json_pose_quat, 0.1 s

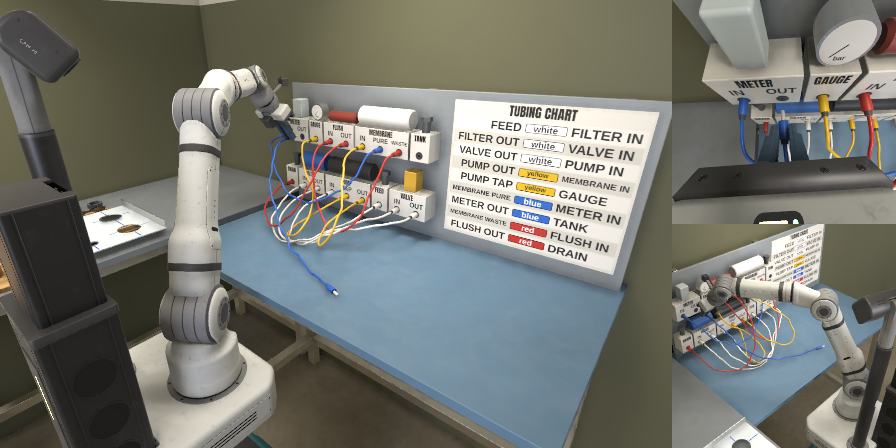R 637 327 269, 60 4 -80, 5 -100 -1, 13. Camera -255 -664 531, 68 61 -40, 66 -75 -2
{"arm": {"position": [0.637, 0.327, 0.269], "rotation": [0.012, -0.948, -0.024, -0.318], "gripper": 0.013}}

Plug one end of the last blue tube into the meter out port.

{"arm": {"position": [0.650, 0.328, 0.264], "rotation": [0.005, -0.948, -0.003, -0.318], "gripper": 0.000}}
